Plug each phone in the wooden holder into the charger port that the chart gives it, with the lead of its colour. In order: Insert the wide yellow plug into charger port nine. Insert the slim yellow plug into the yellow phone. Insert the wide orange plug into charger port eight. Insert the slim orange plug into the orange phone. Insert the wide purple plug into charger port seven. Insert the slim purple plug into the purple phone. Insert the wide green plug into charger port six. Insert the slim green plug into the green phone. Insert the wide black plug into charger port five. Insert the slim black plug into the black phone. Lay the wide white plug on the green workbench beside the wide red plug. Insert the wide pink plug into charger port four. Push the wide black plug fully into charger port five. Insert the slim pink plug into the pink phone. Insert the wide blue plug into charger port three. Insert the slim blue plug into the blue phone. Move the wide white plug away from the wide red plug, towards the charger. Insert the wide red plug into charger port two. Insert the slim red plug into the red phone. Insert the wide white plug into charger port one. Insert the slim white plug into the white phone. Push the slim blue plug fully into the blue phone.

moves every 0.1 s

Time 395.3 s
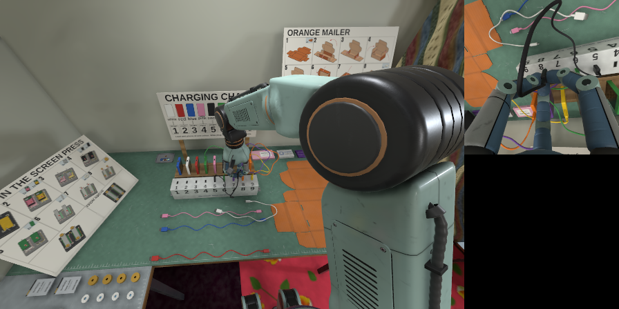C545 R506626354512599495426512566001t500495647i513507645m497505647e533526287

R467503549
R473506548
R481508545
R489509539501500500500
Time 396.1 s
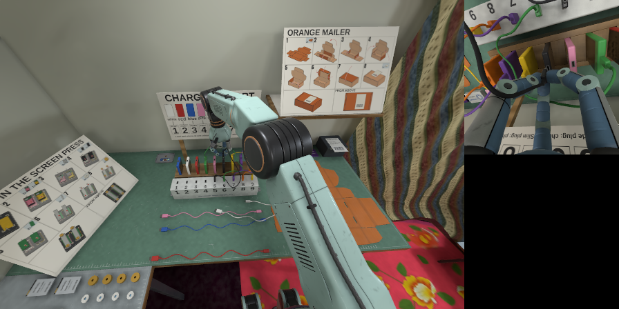C545 R493631386512599495426513566001t500495647i513507645m497505647e521556311

hold
hold
hold
hold
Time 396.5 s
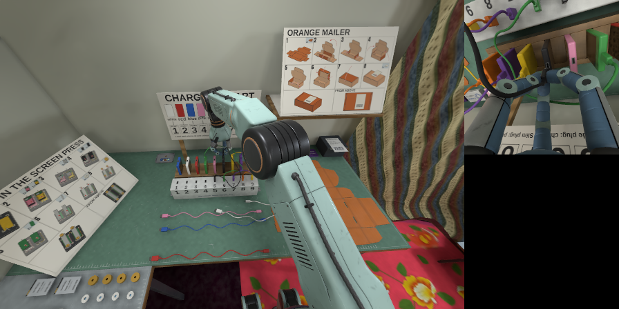C545 R493632387512599496426512566001t500495647i513507645m497505647e521556312

R500502500
R499507501500500499500t500518489i483490489m522484482
R498511501500499498500t500519488i481489488m523483481
R498510501
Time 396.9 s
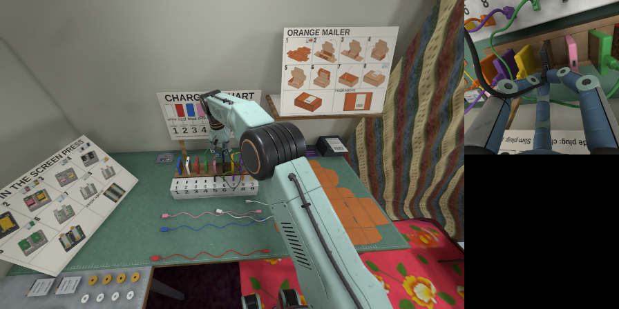C545 R492635387514599496426513566000t500496646i513507645m499504646e520558312

R499506500
R500504500t500513492i486493493m515489488
R500503500t500513493
R500503500
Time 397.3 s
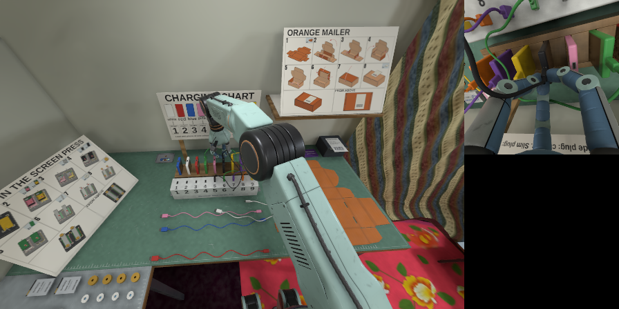C545 R492637387514599496426513566000t500496646i514507645m499503646e520559313

R500503500
Rt500514492i485493492m516488488
Rt500515491i482492490m518487486
Rt500517489i480490488m520486483
